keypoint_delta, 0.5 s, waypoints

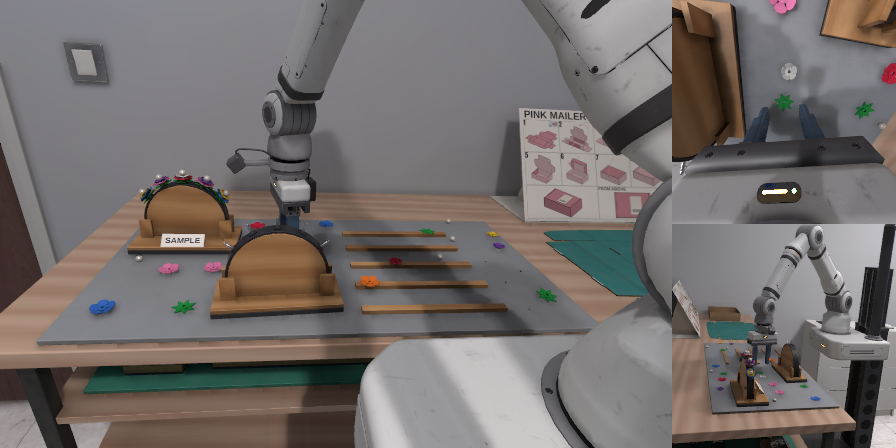R -70 308 607, 0 100 0, -33 0 94, 42. Base. Camera 367, 2 41 91, 100 -5 0

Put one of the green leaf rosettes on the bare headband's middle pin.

R500538501502500501498500499 B500500500
